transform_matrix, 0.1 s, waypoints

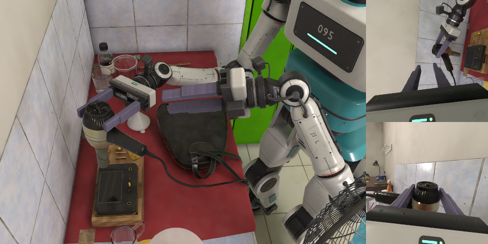R 702 -164 337, 90 43 10, 43 -90 -4, 80. L 560 -23 444, 80 -55 -23, -34 -10 -93, 42. Base. Camera 827 500 982, -35 -61 -72, -87 49 1
right matrix: -0.068 0.432 0.899 0.702 -0.080 -0.901 0.426 -0.164 0.994 -0.043 0.096 0.337; gripper: 0.080
left matrix: -0.488 -0.342 0.803 0.560 -0.830 -0.102 -0.548 -0.023 0.269 -0.934 -0.234 0.444; gripper: 0.042
base: 0.000 0.000 0.000

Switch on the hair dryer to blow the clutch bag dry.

right matrix: -0.075 0.429 0.900 0.704 -0.087 -0.902 0.423 -0.159 0.993 -0.047 0.105 0.337; gripper: 0.071
left matrix: -0.488 -0.335 0.806 0.559 -0.831 -0.103 -0.546 -0.022 0.266 -0.937 -0.229 0.444
